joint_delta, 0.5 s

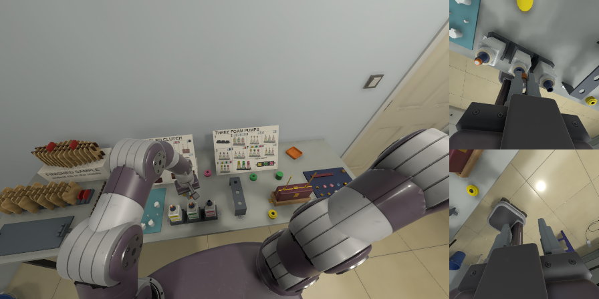R joints 80 6 26 115 0 32 -40, 112 -493 301, 0 -1 -100, -64 -76 0, 53. L joints -21 31 30 91 -1 28 31, 428 46 195, 0 1 -100, 16 -99 -1, 11. Torso joints 817. Base. Camera 19 -21 914, 67 -16 -72, -24 -97 0

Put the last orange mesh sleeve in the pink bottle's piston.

R500498500502501500499500 L382529493471513508606497 B500500500
